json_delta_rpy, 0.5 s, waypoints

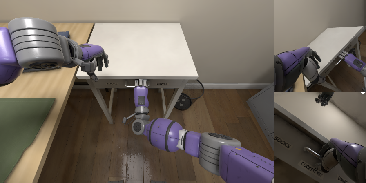R 574 -6 695, 92 0 -38, 38 0 92, 19, tips 15 27 124, 21 61 123, 4 61 123, -13 66 121. L 479 129 892, 7 -2 -100, -96 26 -7, 40, tips 11 -18 124, 21 -84 125, 4 -62 126, -13 -78 121. Base. Head 0 56. Camera 179 0 1216, 56 0 -83, 0 -100 0

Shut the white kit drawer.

{"right": {"position": {"x": -33.7, "y": -4.6, "z": 7.4}, "rotation": {"roll": -0.2, "pitch": 0.3, "yaw": -0.3}, "grip": 0.70, "thumb": {"thumb_x": 0.0, "thumb_y": -13.3, "thumb_z": 0.0}, "index": {"index_x": 0.2, "index_y": 37.2, "index_z": 0.3}, "middle": {"middle_x": -0.3, "middle_y": 35.5, "middle_z": 0.6}, "ring": {"ring_x": 0.0, "ring_y": 15.5, "ring_z": 0.7}}, "left": {"position": {"x": 0.1, "y": 0.2, "z": -0.6}, "rotation": {"roll": 0.0, "pitch": 0.0, "yaw": -0.1}, "thumb": {"thumb_x": -0.1, "thumb_y": -0.1, "thumb_z": 0.0}, "index": {"index_x": 0.1, "index_y": 0.7, "index_z": 0.0}, "middle": {"middle_x": 0.0, "middle_y": 0.1, "middle_z": 0.0}, "ring": {"ring_x": 0.0, "ring_y": -0.1, "ring_z": 0.0}}, "base": {"forward": 0.4, "left": 0.0, "turn_left": 0.0}, "head": {"pan": -0.1, "tilt": 0.0}}
